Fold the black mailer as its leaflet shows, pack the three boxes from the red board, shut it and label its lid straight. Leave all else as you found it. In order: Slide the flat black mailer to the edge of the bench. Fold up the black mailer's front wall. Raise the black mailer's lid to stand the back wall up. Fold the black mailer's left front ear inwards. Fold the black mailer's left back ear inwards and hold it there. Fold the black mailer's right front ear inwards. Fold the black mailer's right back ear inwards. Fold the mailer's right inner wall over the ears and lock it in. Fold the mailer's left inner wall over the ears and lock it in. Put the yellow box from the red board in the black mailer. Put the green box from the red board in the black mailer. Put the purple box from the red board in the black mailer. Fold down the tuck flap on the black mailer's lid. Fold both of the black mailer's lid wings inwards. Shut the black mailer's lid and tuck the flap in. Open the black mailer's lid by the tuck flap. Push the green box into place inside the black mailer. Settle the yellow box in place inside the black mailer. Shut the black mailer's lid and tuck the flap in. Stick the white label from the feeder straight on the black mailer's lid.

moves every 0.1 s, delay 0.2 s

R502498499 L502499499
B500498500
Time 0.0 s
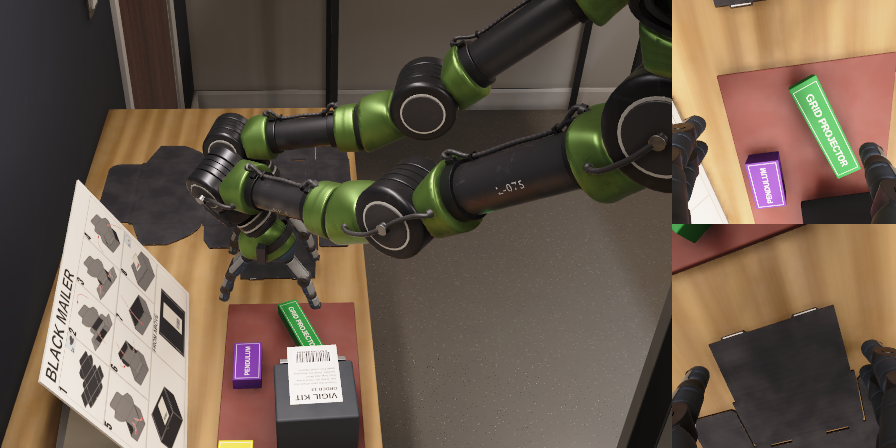C539 R476762551500600500402500518126t500425646i512574647m488574647e539675539 L477751508500600500598500482126t500575645i512426647m488426647e527669462

B500494501
B499488503
B499481505
B498474506
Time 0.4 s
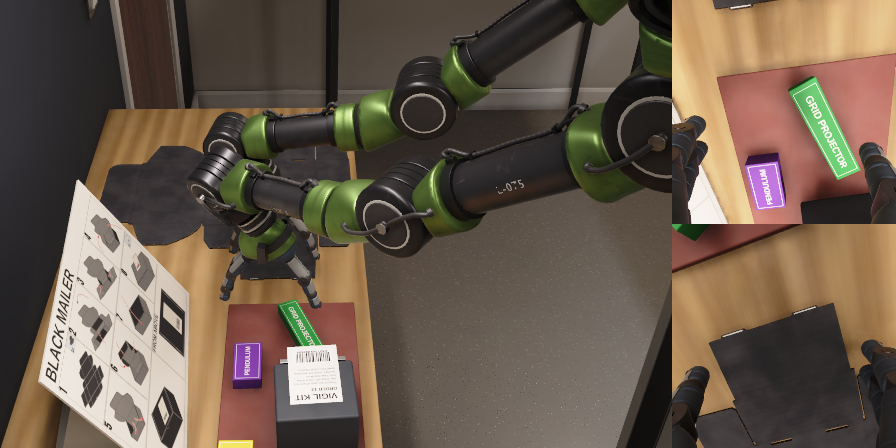C539 R476761551500600500402500517126t500425646i512574647m488574647e539675540 L477751509500600500598500483126t500575645i512426647m488426647e527669463

B498467506
R502500502 B497462508
B498457509
B497452510
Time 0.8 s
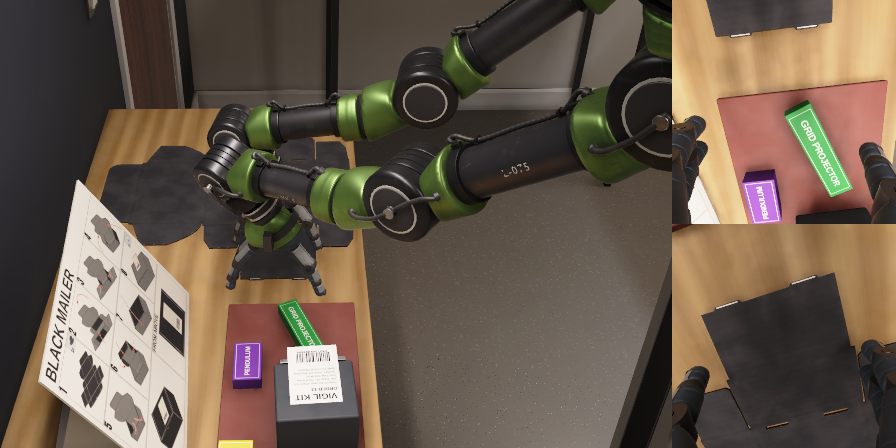C539 R477761560500600500401500516126t500425646i512574647m488574647e540675548 L479751517500600500599500484126t500575645i512426647m488426647e529669471

B497447511
B497443512
B497440513
B497436513
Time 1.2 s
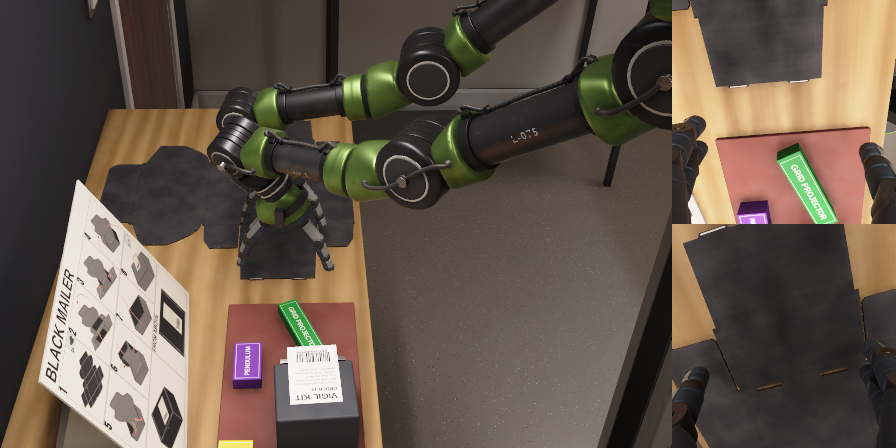C539 R479762576500600500401500513126t500425646i512574647m488574647e542675565 L483751533500600500599500487126t500575645i512426647m488426647e534669487

B496434514
B496432515
B496431515
B497430515
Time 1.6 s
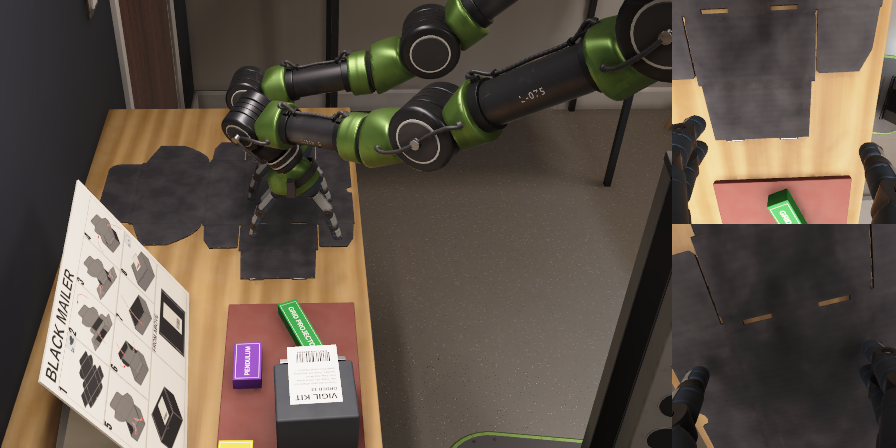C539 R481762596500600500400500509126t500425646i512574647m488574647e544675587 L486751554500600500600500491126t500575645i512426647m488426647e539669509

B497431515
B496432515
B496433514
B496434513
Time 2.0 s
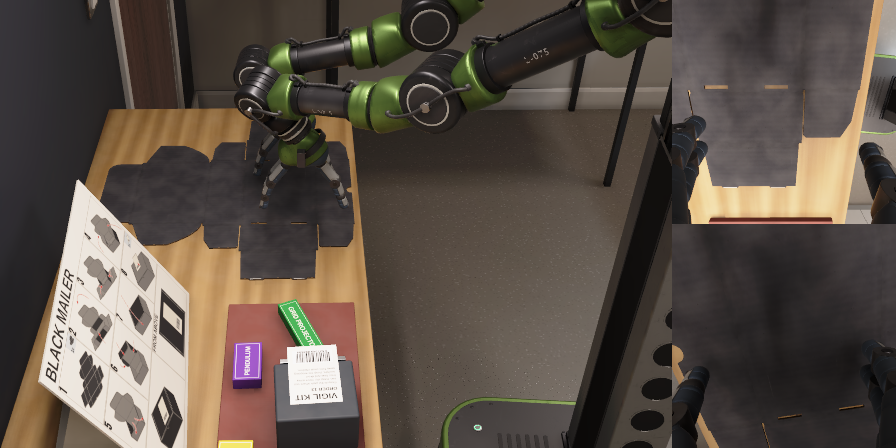C539 R482762618500600500400500505126t500425646i512574647m488574647e545675612 L489751576500600500600500495126t500575645i512426647m488426647e543669534

B497437513
B497440513
B497444512
L501499497 B497448511
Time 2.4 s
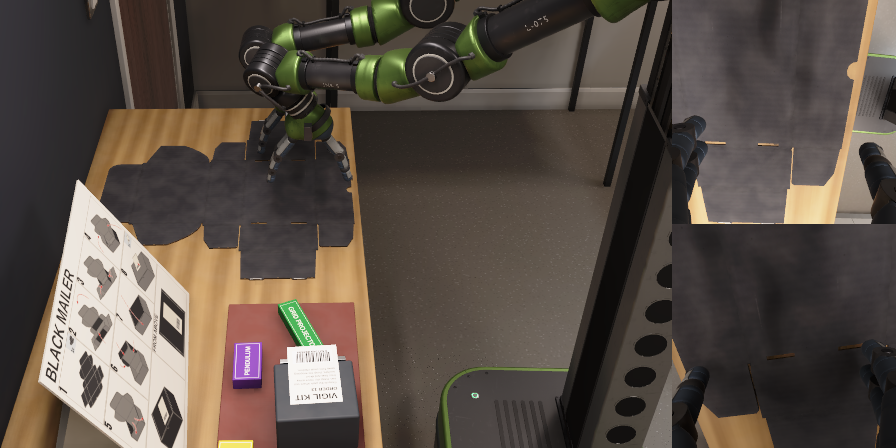C539 R482762639500600500400500501126t500425646i512574647m488574647e546675636 L491751597500600500600500499126t500575645i512426647m488426647e547669557

B497454510
B498459509
B498464508
B498469507
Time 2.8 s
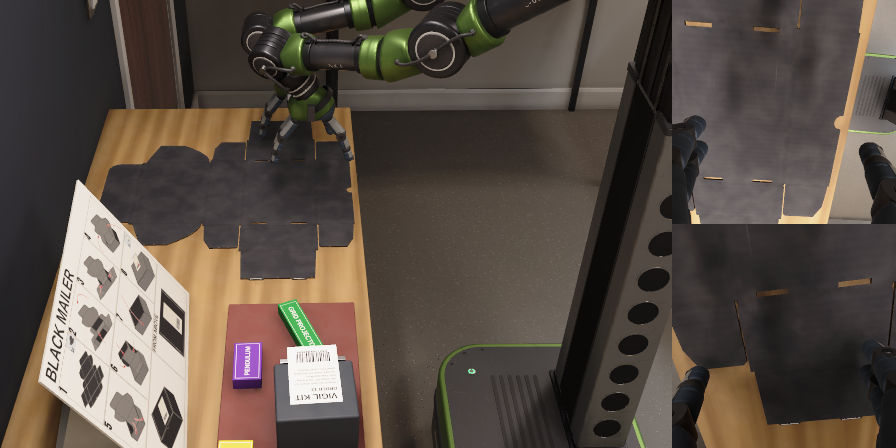C539 R482762655500600500400500498126t500425646i512574647m488574647e545675654 L491751614500600500600500502126t500575645i512426647m488426647e549669576

B498476505
B499482503
B499489502
hold
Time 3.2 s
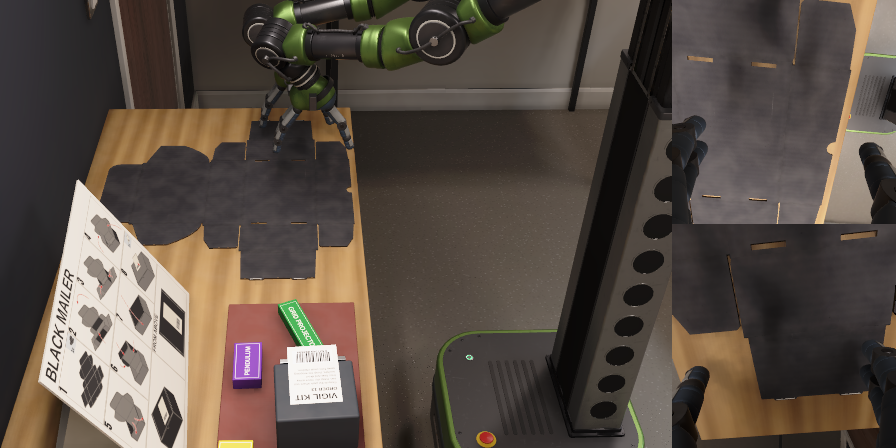C539 R481762664500600500400500496126t500425646i512574647m488574647e545675665 L492751623500600500600500504126t500575645i512426647m488426647e550669587

hold
hold
R487496495499491512500 L486500476504500504500t500491500i500509500m500509500
R472492494498482524500 L470502456507501509500t500488500i500512500m500512500
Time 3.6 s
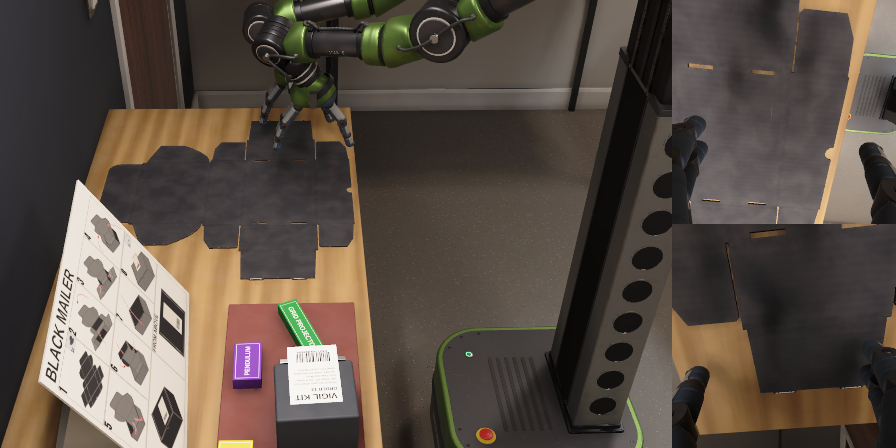C539 R481762665500600500400500496126t500425646i512574647m488574647e545675668 L492751624500600500600500504126t500575645i512426647m488426647e550669590

R463483491499474535500 L457502435510502513500t500489500i500511500m500511500
R463472488500470539500 L454501424511504516500t500489500i500511500m500511500
R469460486503467539500 L453497419511507519500t500489500i500511500m500511500
R475452486506465538500 L453493418510511522500t500489500i500511500m500511500
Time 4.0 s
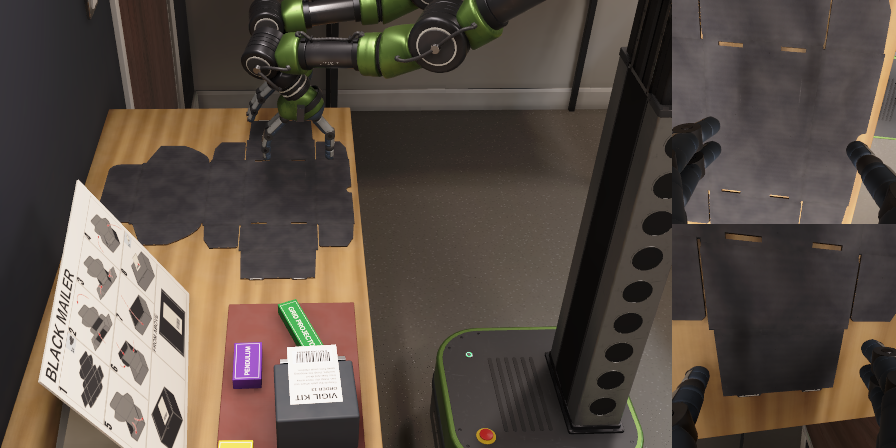C539 R473759664478597497405478479126t500425646i512574647m488574647e551681667 L482751613492599507600507504107t500563646i512439647m488439647e549670584

R482448486511463535500 L454487419508517525500t500489500i500511500m500511500
R486449486514462532500 L455482420506522527500t500489500i500511500m500511500
R487458486519460526500 L459476419503527528500t500489500i500511500m500511500
R487470485523459519500 L465472418499530528500t500494500i500505500m500505500
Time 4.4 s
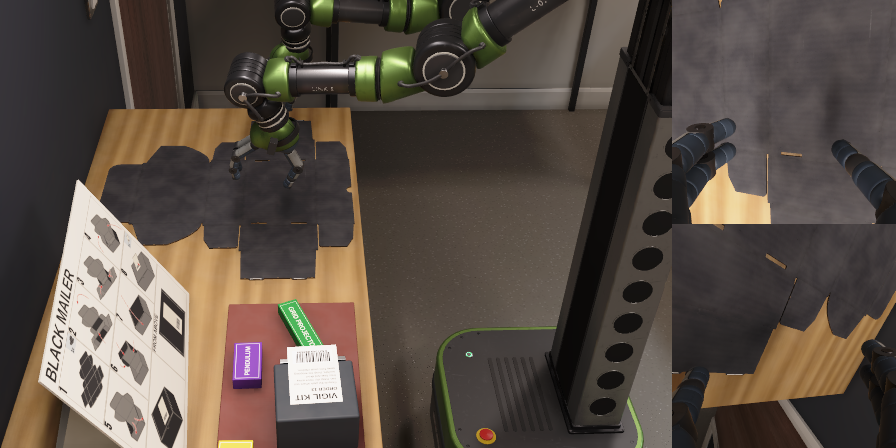C539 R463746660445583489433449446126t500425646i512574647m488574647e567691666 L466749589473594521596529494079t500549646i512452647m488452647e549674570

R485486484527459512500 L472469416495533527500t500491499i500507499m500507499
R485498484530459507500 L480469419492533525500t500497500i500503500m500503500
R484507484531459503500 L489477439492525518500t500492498i500507499m500507499
R486511485531462500500 L496486463t500480495i500516497m500516497
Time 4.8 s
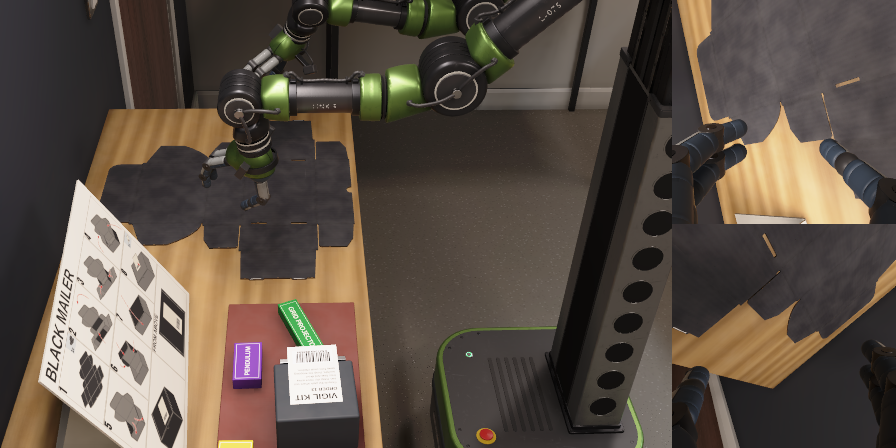C539 R459737655436575482473457414126t500425646i512574647m488574647e575695665 L453741565456583534577554467060t500538646i512462646m488462646e550676558

R490509490524472499500 L500493485497507505500t500495500i500504500m500504500
R495506495 Lt500507502i500496501m500496501
L501498500
hold
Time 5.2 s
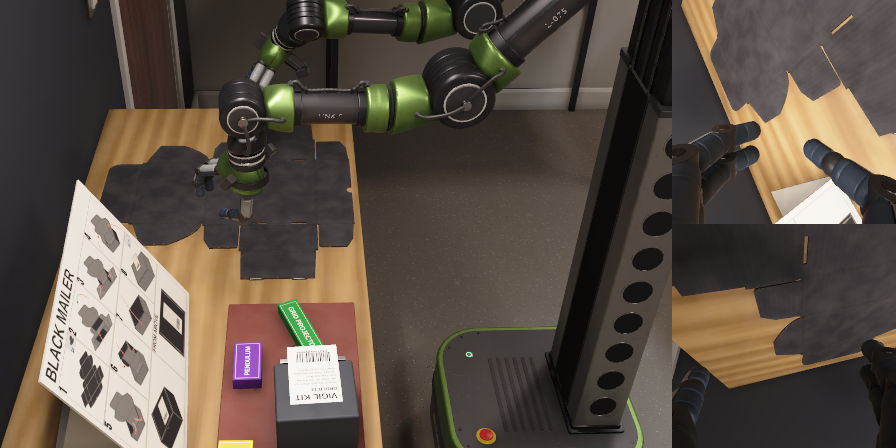C539 R454740651443581483508485401126t500425646i512574647m488574647e573694662 L451737553452579538563561452040t500527644i512471646m488471646e553677552

Lt500502500
hold
hold
hold
R502499501
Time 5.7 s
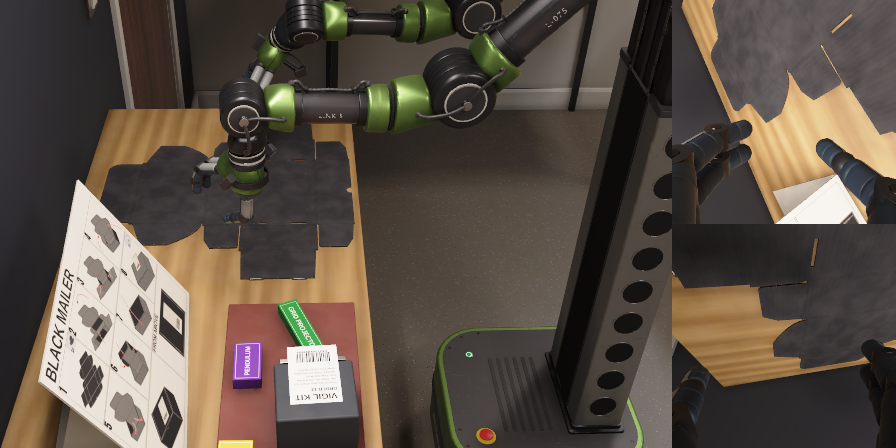C539 R454740651444581484512488401126t500425646i512574647m488574647e572693662 L451737553452579538563561451055t500537646i512465647m488465647e553677552

L502498502
hold
R502498501
hold
hold
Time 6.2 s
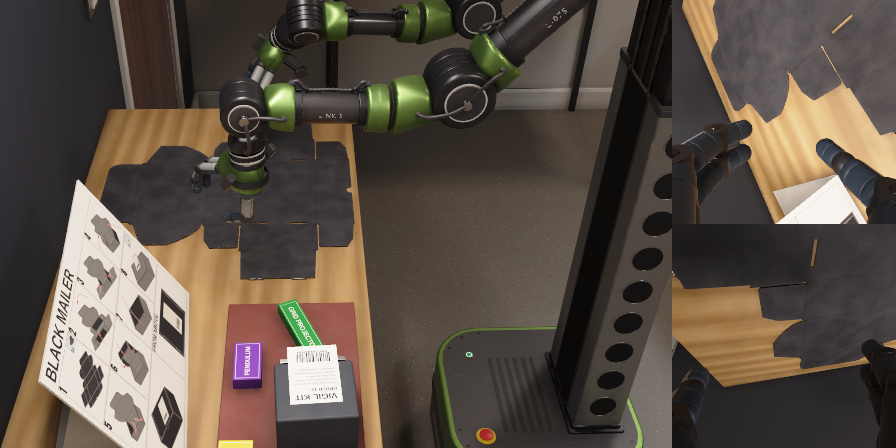C539 R454740651444581484512488401126t500425646i512574647m488574647e572693662 L451736553452579538563561452055t500537646i512465647m488465647e553678552

hold
R501500500
R501505500e498504500 L501504501e497503500
R501513500e498512500 L501512501e497511500
R501522500e498521500 L501523501e497520500
R501530501e498527500 L501530500e498525500
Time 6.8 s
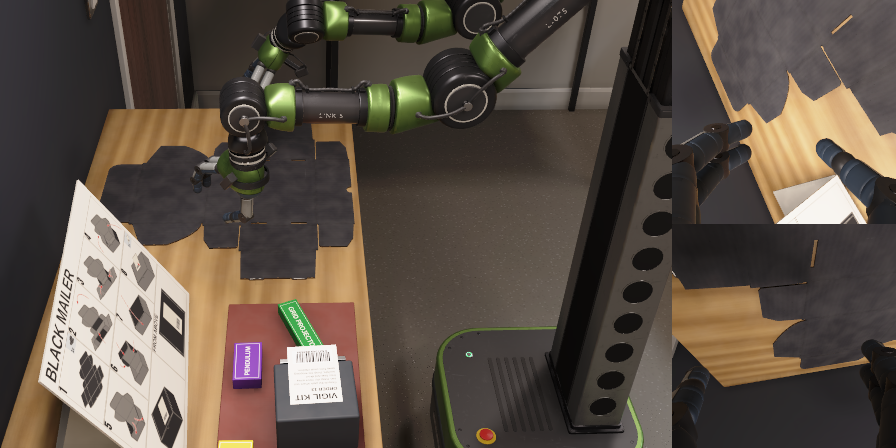C539 R454740651444581484512488401126t500425646i512574647m488574647e572694662 L451737553452579538563561452055t500537646i512465647m488465647e553678552

R501533501e498529500 L501533500e498528499
R501531501e498530500 L501530500e498528499
R501524500e498528500 L502523500e498527500
hold
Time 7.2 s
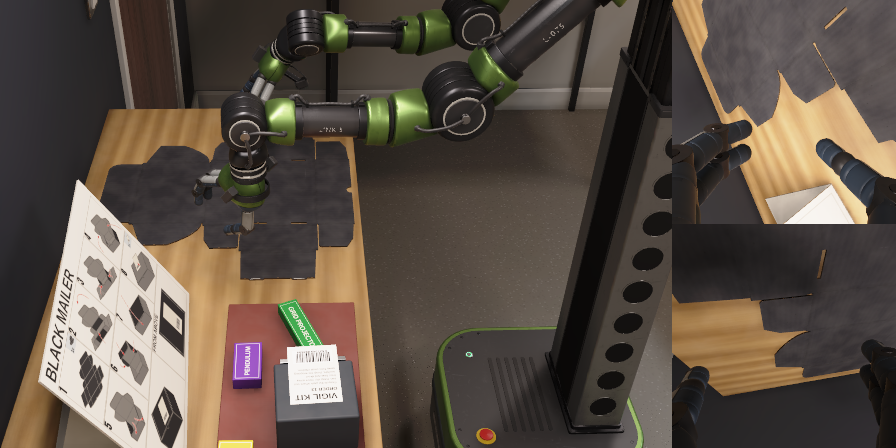C539 R454748651444581484512488401126t500425646i512574647m488574647e572701662 L451745554452579538563561452055t500537646i512465647m488465647e553685552

hold
hold
hold
R500521499 L500521499
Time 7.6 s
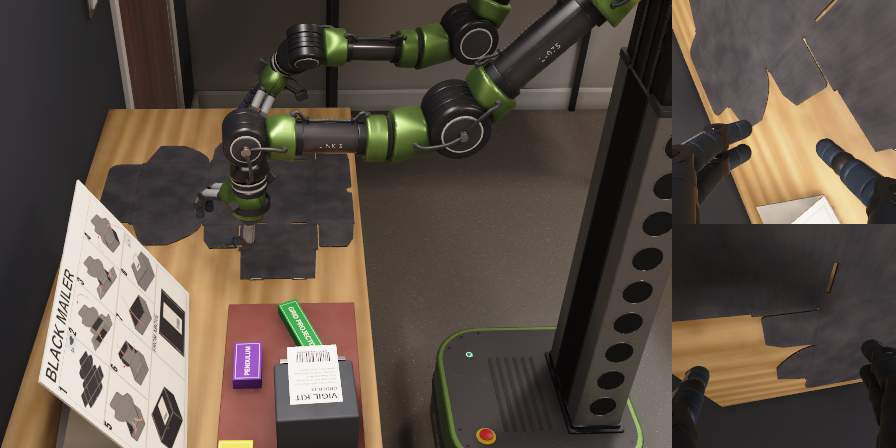C539 R454754651444581484512488401126t500425646i512574647m488574647e572708662 L451750553452579538563561452055t500537646i512465647m488465647e553692552

R499539497 L498540498
R499545497 L498546498
R500537498 L499537498500500501500
R501522500500500501500 L501522499
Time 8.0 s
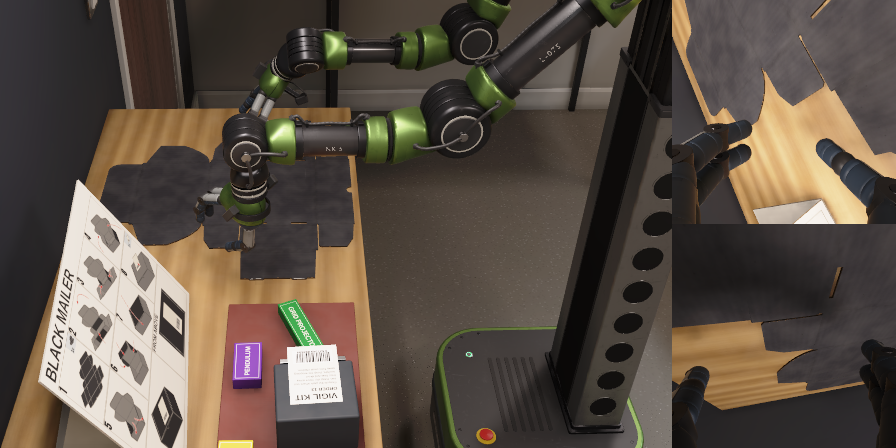C539 R454759651444581484512488401126t500425646i512574647m488574647e572708662 L451755553452579538563561452055t500537646i512465647m488465647e552691552

hold
L503504501
R502504501
Lt500505501
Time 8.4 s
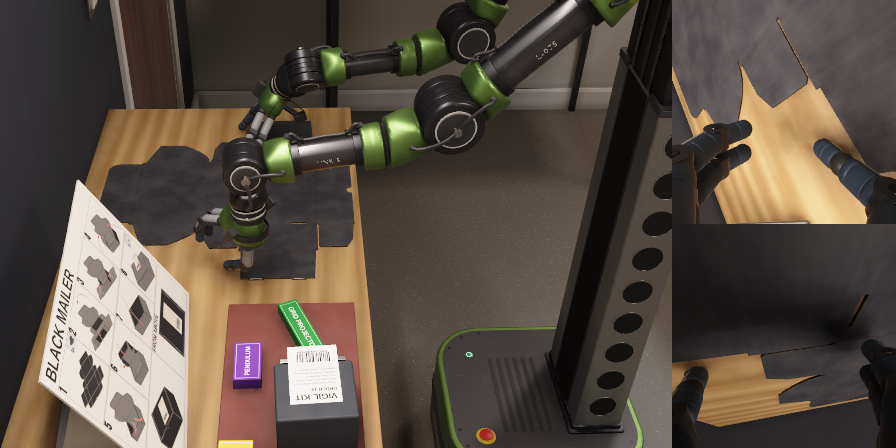C539 R453767650443581484512489401126t500424645i512574647m488574647e571707661 L450764552451579538562562452052t500534645i512465647m488465647e550689552

R501503501499500499500 Lt500506501
R501503501 Lt500507501
Rt500501501 Lt500508501
R502502501 L502502502t500509501
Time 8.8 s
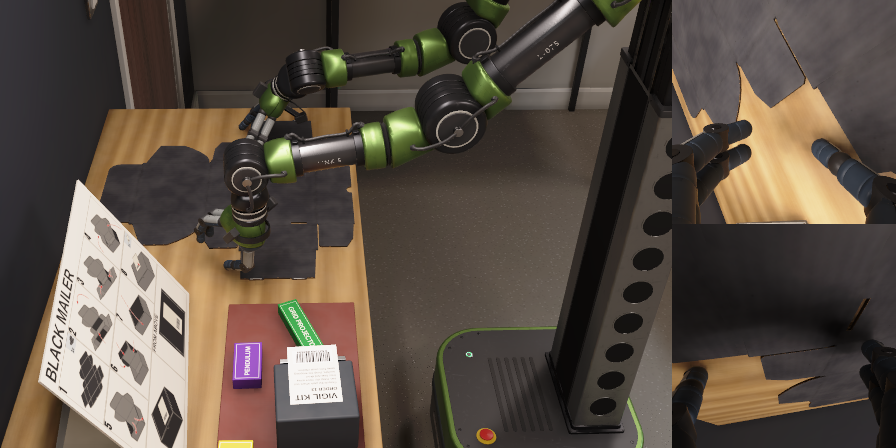C539 R453767650443581485512490401126t500424645i512574647m488574647e571707661 L450764552451579538562562451051t500533645i512465647m488465647e550689551

R509501502t500502501 L509500502t500509501
R518499503 L516499503t500510501
R527499504498501499500 L526499504t500510501
R533499504 L533499504t500510501
R539499504 L540500504t500510501
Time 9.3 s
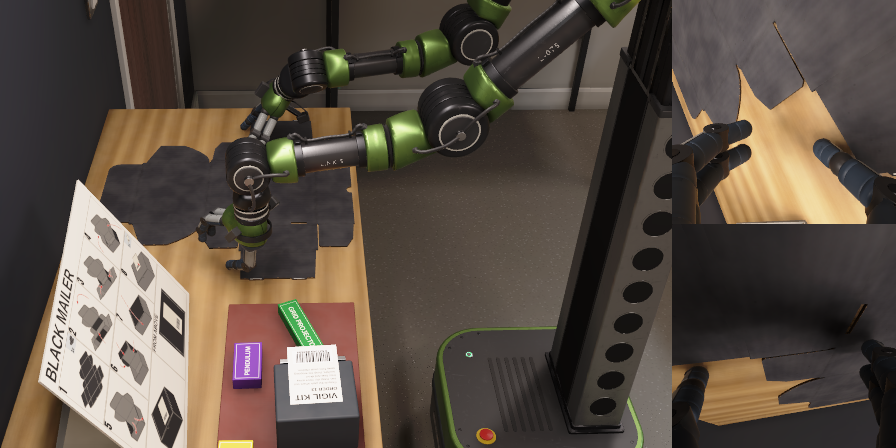C539 R455767650443581485513490401126t500425646i512574647m488574647e572708662 L452764553451579538562562451053t500534645i512465647m488465647e552691552

R543500504t500501500 L545501505
R548500505 L550502505
R550500505 L553502506
R551500505 L554502506
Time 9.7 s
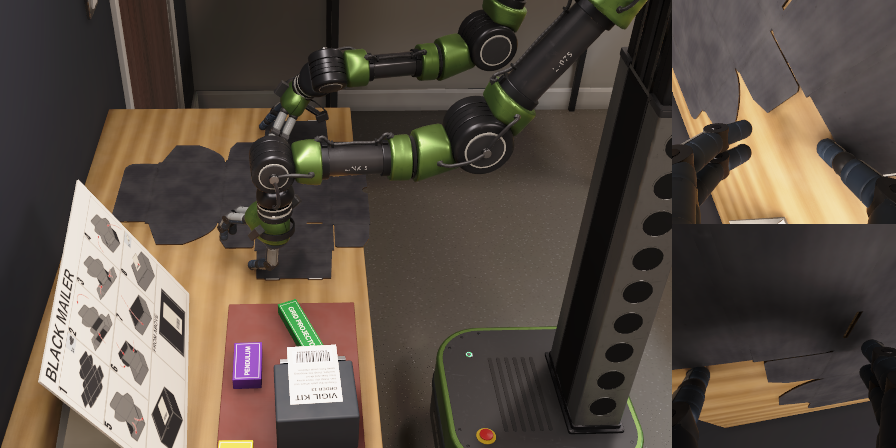C539 R467767651443581484512489401126t500426646i512574647m488574647e582712664 L462763553451579537562562451056t500537646i512465647m488465647e563700553

R550500505 L553502506
R545500504 L548502505t500507500
R538499504 L538500504501500500500
R522491502t500499500 L516493504503501502500
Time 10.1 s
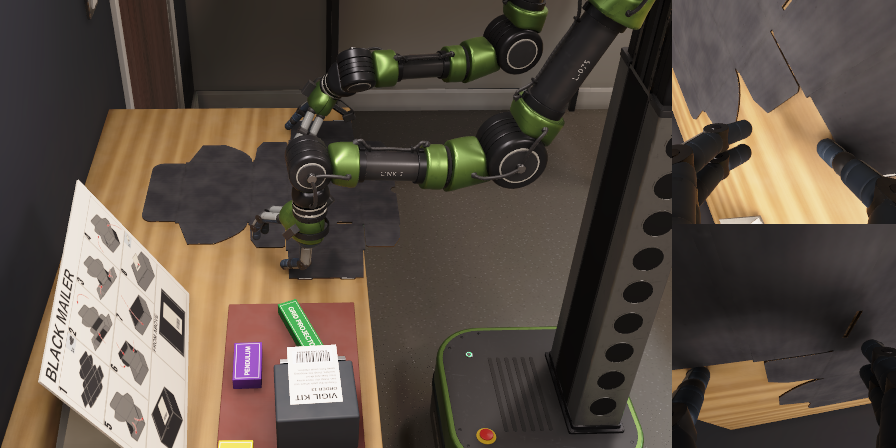C539 R481767652443581484512489401126t500426646i512574647m488574647e596716667 L477763554451579537562562451056t500537646i512465647m488465647e578709555

R511481500500499501500 L492485504505502505500
R518473494503494507500 L469483506510503511500t500505501
R537472489505488513500 L454486508513504516500t500498500
R556480489507485517500 L447491510516505520500t500494500
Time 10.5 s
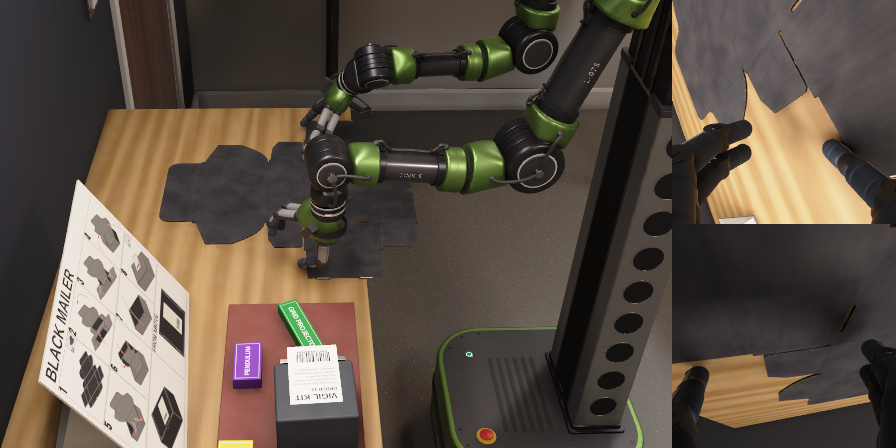C539 R488764652443581484512489401126t500425646i512574647m488574647e605717669 L482761555449576540560565453062t500543646i512465647m488465647e585712555

R568488492507483519500 L445493511517505522500t500494499
R573499496507484519500 L445495511517505522500
R572506499506485518500 L446496510517505521500t500498500
R553507500504488513500 L459498507512504516500
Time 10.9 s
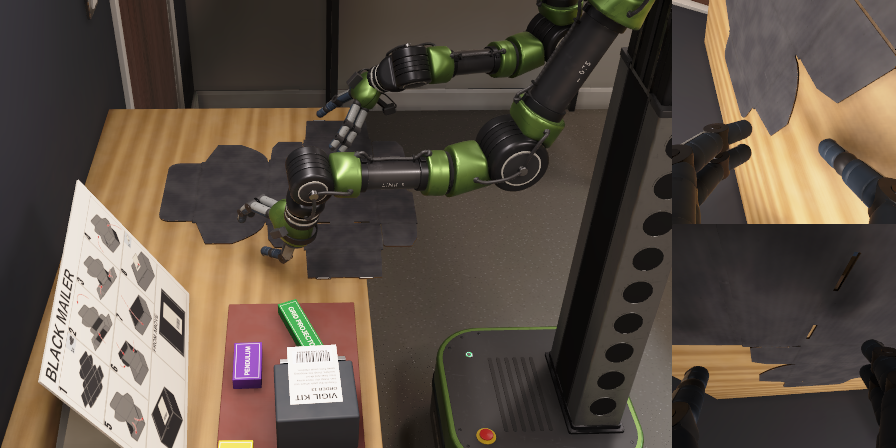C539 R503758648434572481527500404126t500425646i512574647m488574647e621716675 L466758559439558555544582462057t500538645i512465647m488465647e578708553

R532505501 L475499504507502510500
L490499501
hold
hold
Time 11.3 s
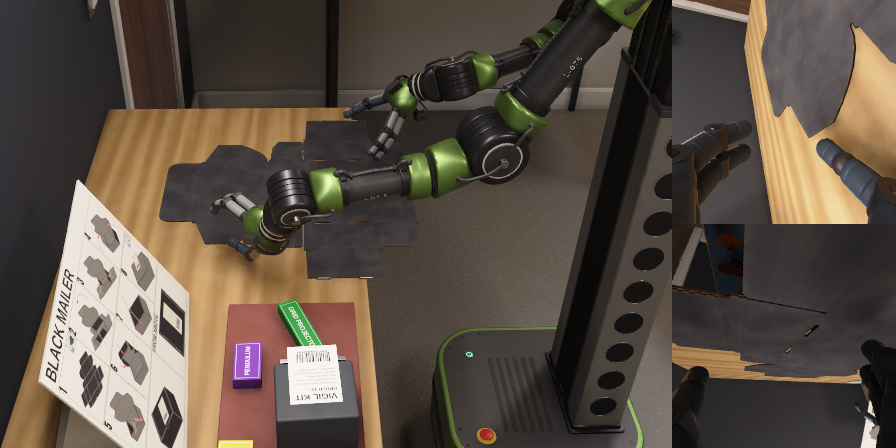C539 R519760648427564476538509408126t500425646i512574647m488574647e640711688 L453757562434540564529592472055t500537646i512465647m488465647e568703550

hold
B499499500
B491500500
B477501500
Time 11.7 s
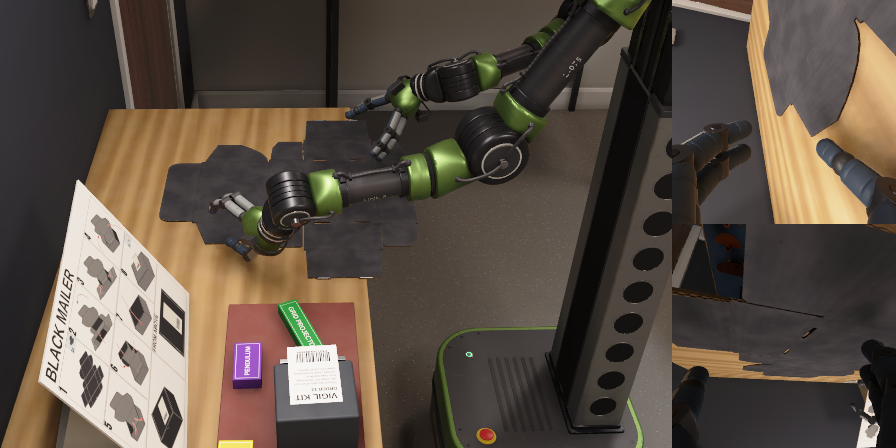C539 R519760647427564476538509408126t500425646i512574647m488574647e640711688 L453757562434539564528592473055t500537646i512465647m488465647e568703550

B466502500
B466502500
B478502500
hold
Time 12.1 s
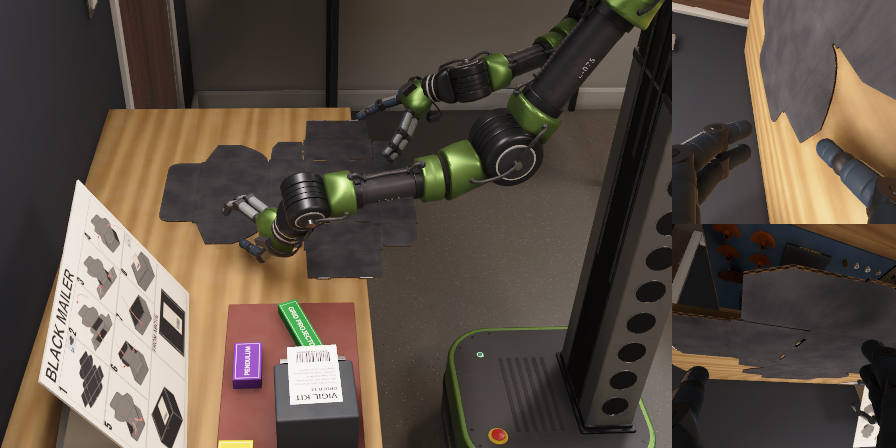C539 R528760648427564476538509408126t500425646i512574647m488574647e648711688 L462758562434540564529592473055t500537646i512465647m488465647e576703550

hold
hold
hold
hold
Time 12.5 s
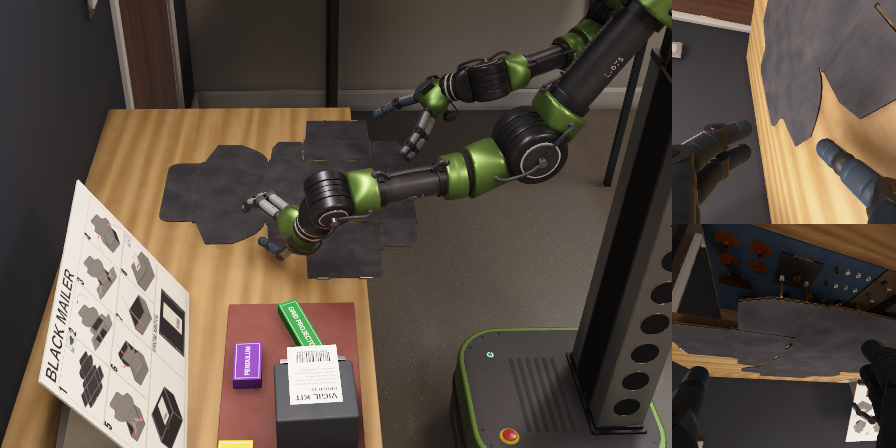C539 R533760647427564476538509408126t500425646i512574647m488574647e653711687 L467757561434539564528592473055t500537646i512465647m488465647e581703550

hold
hold
hold
hold
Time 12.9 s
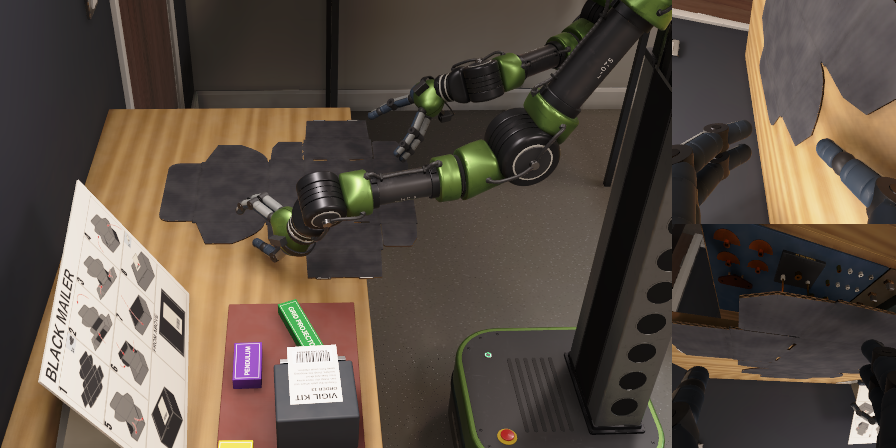C539 R532760647427564476538509408126t500425646i512574647m488574647e653711688 L466757562434539564528592473055t500537646i512465647m488465647e581703550

hold
hold
hold
hold
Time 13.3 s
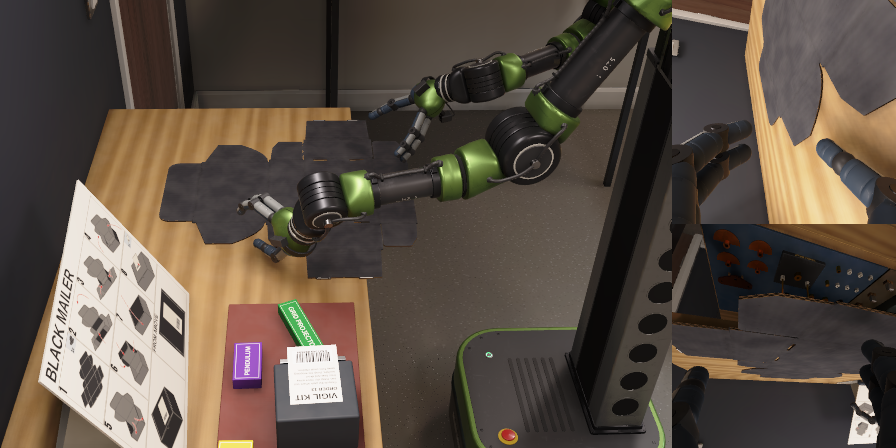C539 R532760647427564476538509408126t500425646i512574647m488574647e653711688 L466757562434539564528592473055t500537646i512465647m488465647e581703550

R501501500
R497510498500501500500
R492521497500502500500
R492528497
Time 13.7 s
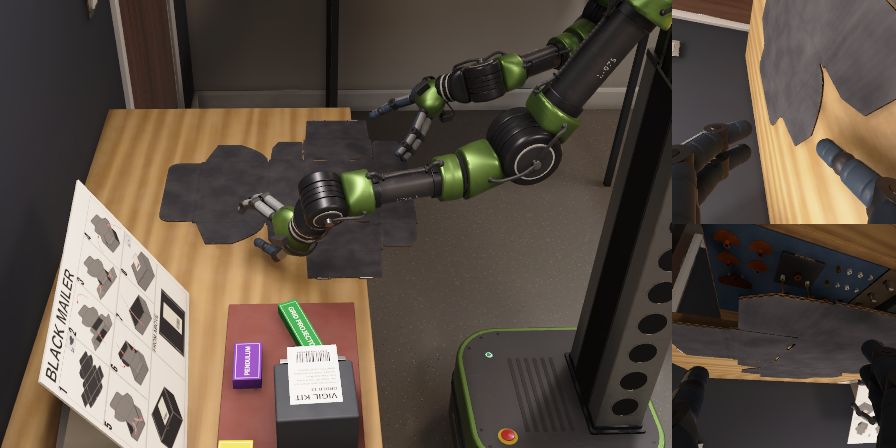C539 R532761647427564476538509408126t500425646i512574647m488574647e653711687 L466757562434539564528592473055t500537646i512465647m488465647e581703550

R495529498 L499499502
R499521499 L494499512
R501512500 L488500524
R501505500 L483501534
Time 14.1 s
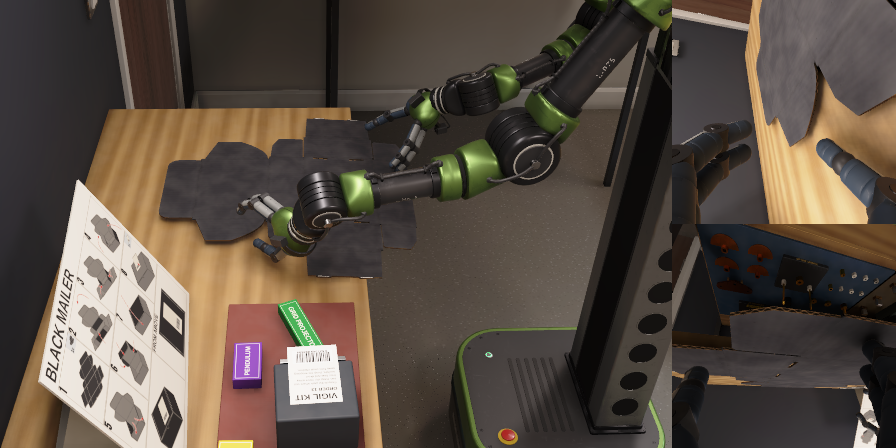C539 R530768647427564477537509407126t500425646i512574647m488574647e650712686 L466757562434539564528592473055t500537646i512465647m488465647e581703550

R501500501 L479501539500501500500
R501492501 L478501540
R499483501 L479501539
R490473503499499502500 L485501529
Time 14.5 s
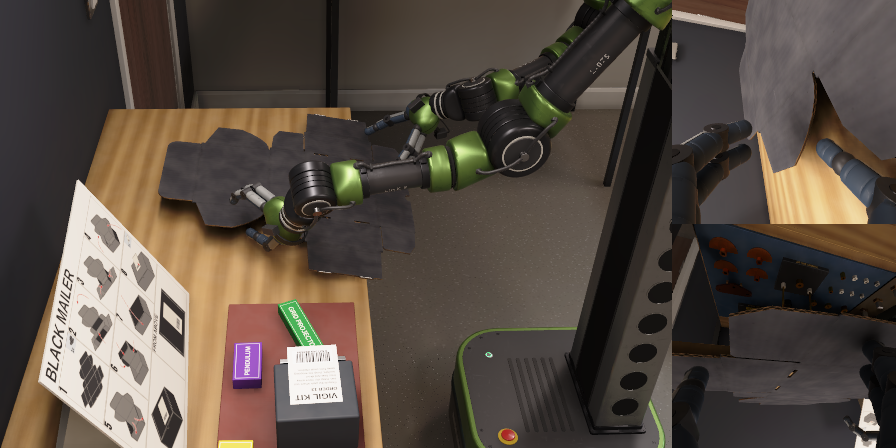C539 R530770647427564477537508407126t500425646i512574646m488574647e649712685 L461758571434539564528592473055t500537646i512465647m488465647e577701552

R477468505496499504500
R466473507493497508500 L498499507
R458482508490496511500
R454491508488495513500
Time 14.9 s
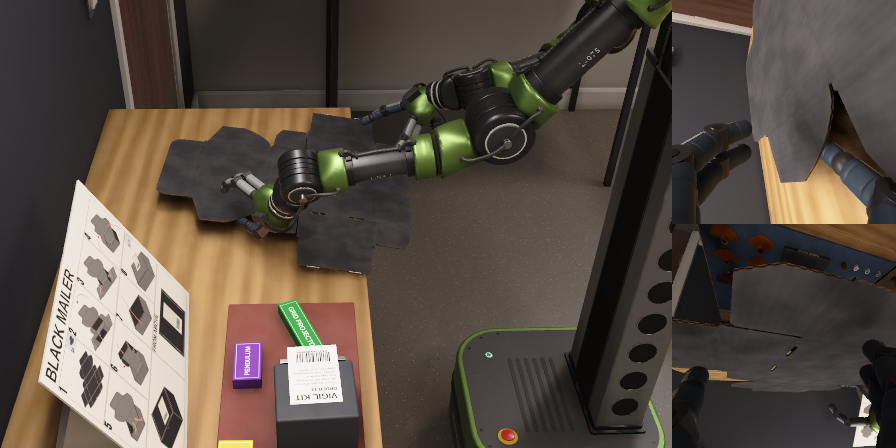C539 R526763648426562475537508408126t500425646i512574646m488574647e650712685 L456758580434539564528592473055t500537646i512465647m488465647e572697556

R452497508486494513500
R453508507485495510500
R456518505486497507500 Lt500499499
R468523503489498503500
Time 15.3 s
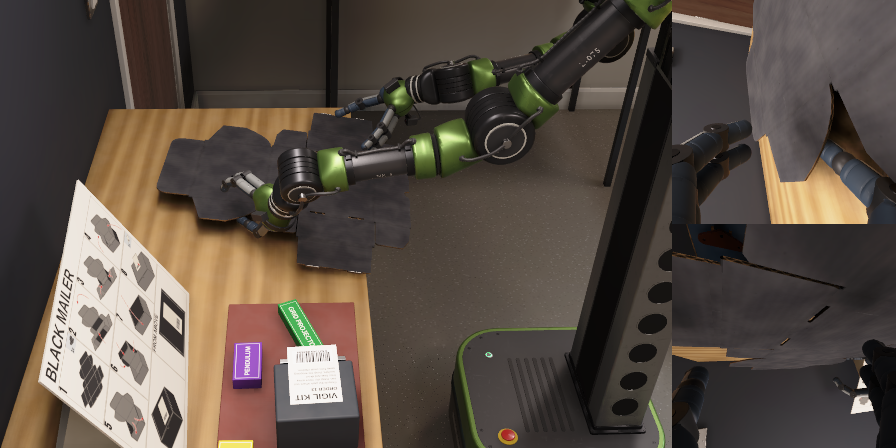C539 R512759650420549464542502409126t500425646i512574646m488574647e646714678 L456758580434539564528592473055t500537646i512465647m488465647e571697556

R482524502
R493523501
R499521500 L502498500501501501500
R501515500 L501491498506506506500
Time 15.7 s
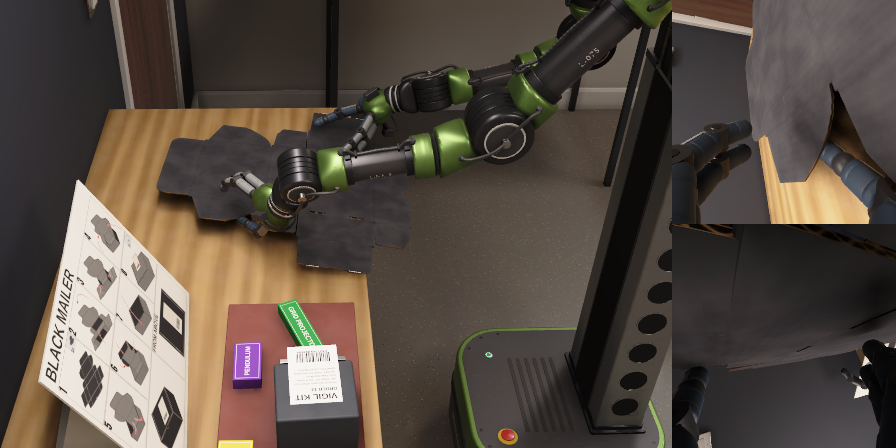C539 R502766651419541457544494410126t500425646i512574646m488574647e637716673 L456758580434539564528592473055t500536645i512465647m488465647e572697556

L501482495511511511500t500499501
L501469493514514513500
L502458492514516513500
Ri500498501 L507449490513518511500t500496500
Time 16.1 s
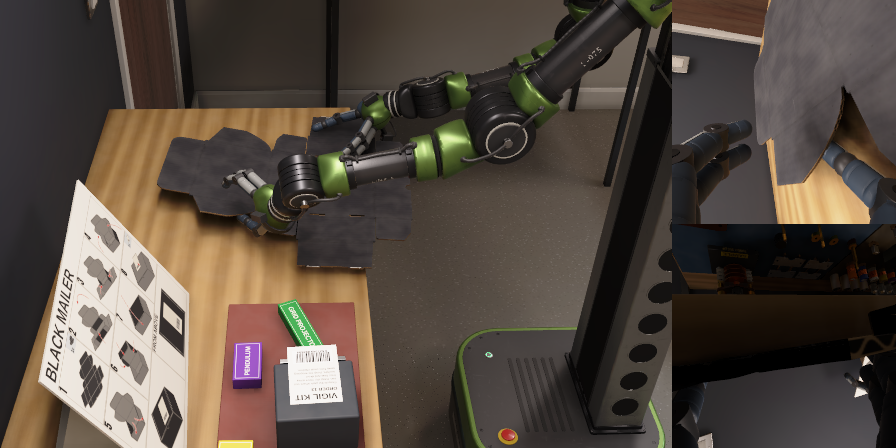C539 R502768651419539457544493411126t500425646i512575646m488574647e635716672 L457755580437531571521595477057t500539646i512465647m488465647e571696555

L512444489512520509500t500495500
R502511500 L520442488508522506500t500494499
Ri500497501 L527443490503524502500t500494499
Rt500500499 L535445493498524499500t500494499
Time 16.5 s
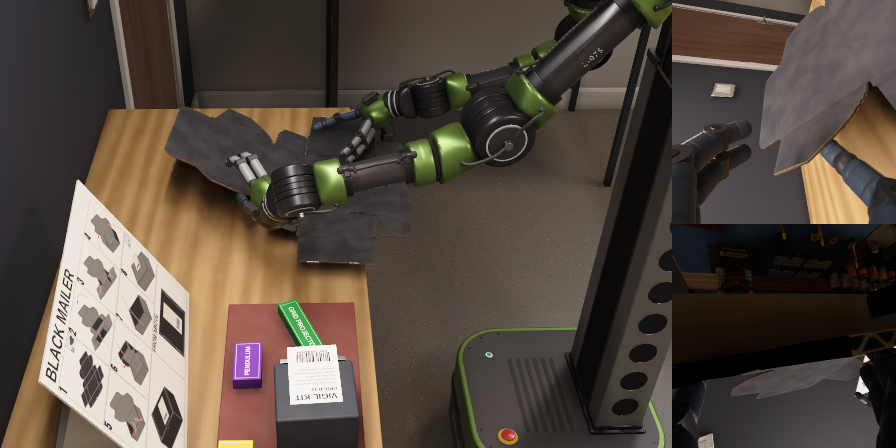C539 R502768651419539456544492411126t500425646i512575646m488574647e635716672 L460738577451513586507599489057t500539646i512465647m488465647e568694548

L542450497493522497500t500498500
Rt500501500 L551460502490518496500t500502500
L557471506487515496500
Rt500502501i500497502 L563483509485510497500
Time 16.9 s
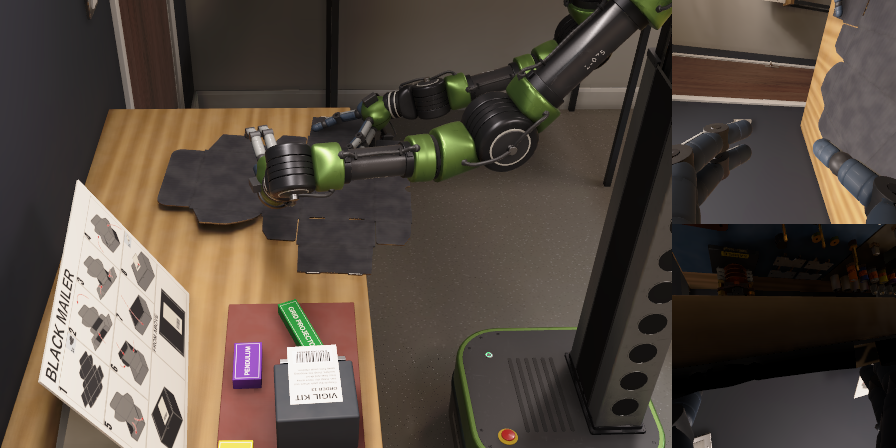C539 R501768651419539457544494411126t500424645i512575646m488574647e635716672 L470724575469516594504599485052t500534645i512465647m488465647e569694546

Ri500496502 L566492510485505500500
L568501510486503504500
L569508509487502507500
L567516509488504509500
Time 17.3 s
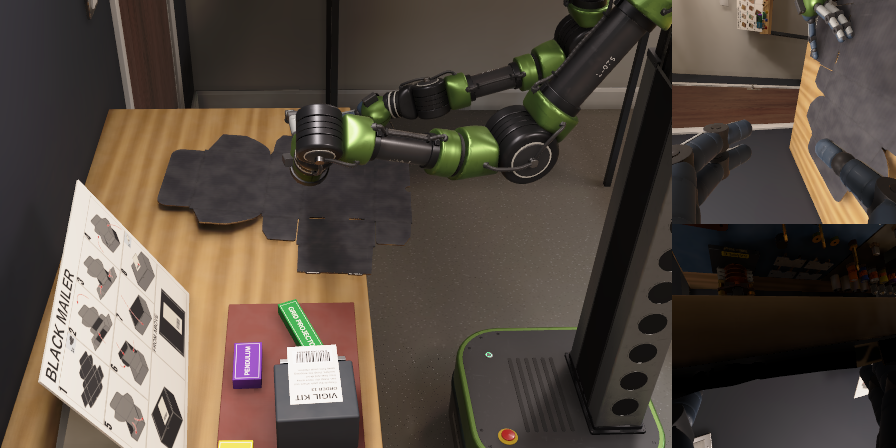C539 R501768651419539457544494411126t500424645i512575646m488574647e635716672 L488718576479530593503595470055t500536645i512465647m488465647e579701548

Rt500502501 L563521508489505509500
Ri500495502 L557526508491506507500
L551528507492505505500
Rt500502502 L543529505494504502500
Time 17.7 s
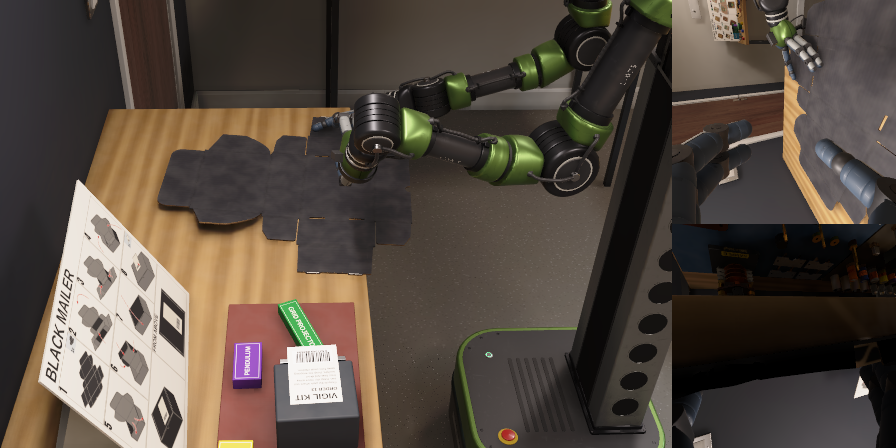C539 R502768651419539457544494411126t500424645i512575646m488574647e635716672 L508723577479539589493591458055t500536645i512465647m488465647e598711553

L536528504495503500500
Ri500495502 L526524503496502499500
Rt500503501i500495502 L517518503
L508510502
